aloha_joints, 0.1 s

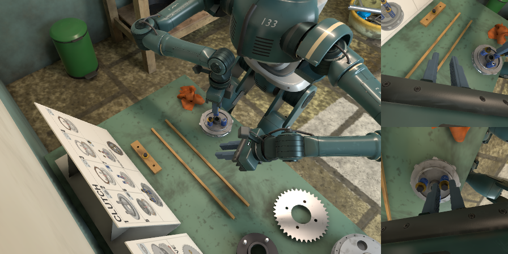R joints 79 6 -84 115 -98 99 170, 287 46 64, 0 0 -100, -89 -45 0, 19. L joints 71 81 -75 122 -66 45 -38, 422 210 128, 32 -70 -64, -91 -41 -1, 22. Torso joints 311. Base. Camera 788 506 889, -37 -45 -81, -77 64 0
[1.242, 1.421, -1.304, 2.125, -1.157, 0.786, -0.667, 0.20, 1.371, 0.112, -1.460, 1.999, -1.716, 1.729, 2.966, 0.17, 0.311, 0.000, 0.000, 0.000]

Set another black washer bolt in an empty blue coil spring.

[1.242, 1.421, -1.304, 2.125, -1.157, 0.786, -0.667, 0.20, 1.396, 0.112, -1.470, 1.999, -1.695, 1.714, 2.560, 0.17, 0.311, 0.000, 0.000, 0.000]
